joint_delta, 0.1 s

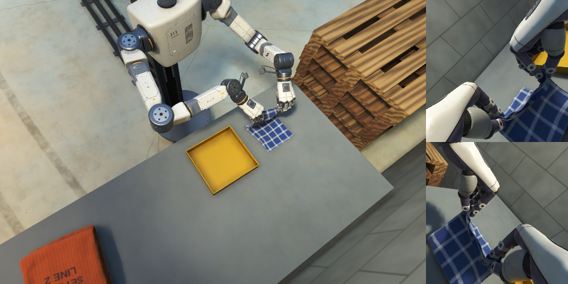R joints 80 21 -90 102 33 -68 73, 594 43 929, 21 7 -98, 93 30 22, 0, tips 15 38 125, 26 48 125, 9 51 127, -10 43 56, -22 41 51. L joints 39 29 -23 99 48 -73 -5, 634 161 933, 19 -12 -97, -79 57 -22, 0, tips 14 -39 125, 19 -52 126, 4 -51 126, -13 -47 121, -28 -49 109. Torso joints 664. Base. Camera 878 -531 2006, -28 29 -91, 68 73 2

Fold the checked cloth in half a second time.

R503506505533490477515500t503524490i495490496m496488493r500500500l500500500 L480513515536512501507500t504476490i500515494m500506497r500499500l500499500
